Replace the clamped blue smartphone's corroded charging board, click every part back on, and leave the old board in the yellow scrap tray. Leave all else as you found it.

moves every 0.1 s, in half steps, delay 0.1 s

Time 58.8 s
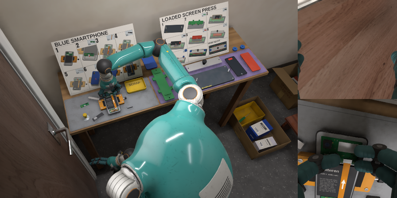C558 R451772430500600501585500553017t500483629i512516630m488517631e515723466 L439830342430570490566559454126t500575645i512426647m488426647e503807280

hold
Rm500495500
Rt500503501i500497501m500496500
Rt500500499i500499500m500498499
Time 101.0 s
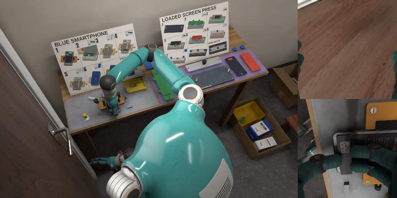C558 R457772405500600500467500594009t500484628i512511630m488511630e505726461 L439830342430570490566559454126t500575645i512426647m488426647e503807279

hold
R500518500
R500512500
R500506500
R500500500
R500496500
hold
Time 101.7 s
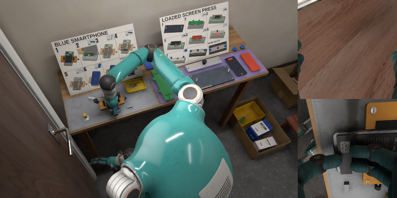C558 R457772405500600500467500594009t500485628i512511630m488511630e505726461 L439830342430571490566559454126t500575645i512426647m488426647e503807279

hold
hold
hold
Rt500498500i500501499m500502499
Rt500493501i500508500m500508500
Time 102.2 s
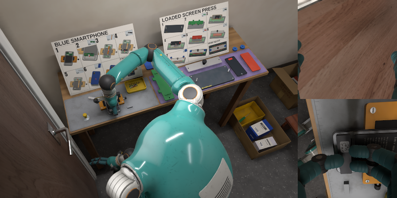C558 R457772405500600500467500594006t500487628i512510631m488510631e505726461 L439830342430570490566559454126t500575645i512426647m488426647e503807279

Rt500490502i500512500m500512500
Rt500491502i500512500m500512500
Rt500494501
Rt500498500i500503500m500503500
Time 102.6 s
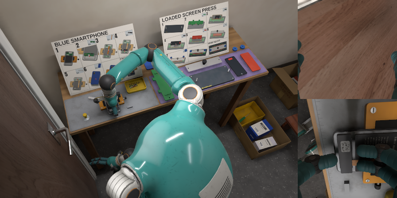C558 R457772405500600500467500594027t500477630i512521631m488521631e505726461 L439830342430570490566559454126t500575645i512426647m488426647e503807279

hold
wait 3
R500498500
R498494501
R490488507500502500500
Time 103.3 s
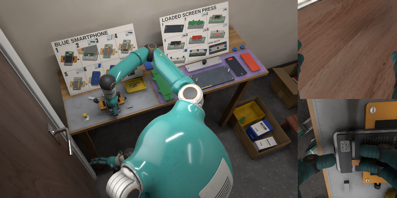C558 R457771405500600500467500594030t500476629i512523631m488523631e505726461 L439830342430571490566559454126t500575645i512426647m488426647e503807279

R479486515500506500500
R462488526500516500500
R448494535502526499500
R443500539502530499500
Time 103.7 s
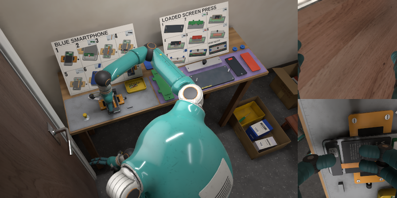C558 R450769410501600500475500597030t500476629i512523631m488523631e504725460 L439830342430570490566559454126t500575645i512426647m488426647e503807279

R445502538501532502500
R449500537501532502500
R449500537501532502500
R445502538503532501500
